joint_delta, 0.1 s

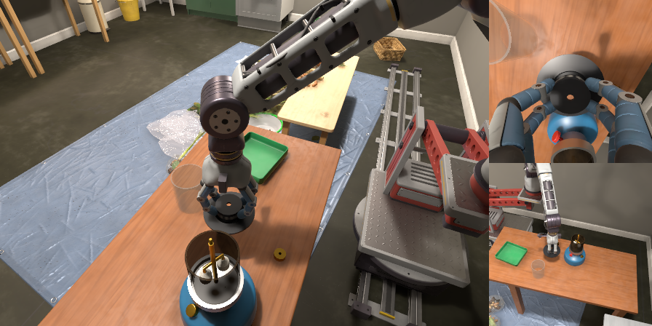R joints 62 47 80 0 54 -168, 612 -586 837, -1 0 -100, -28 96 0, 41, tips 19 -29 146, 18 28 146, -18 28 146, -18 -29 146. Torso joints 339. Camera 956 -406 1337, -67 -28 -69, -40 92 1

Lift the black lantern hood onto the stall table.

R501535512499450509485t500512497i500482495m500483495r500519495
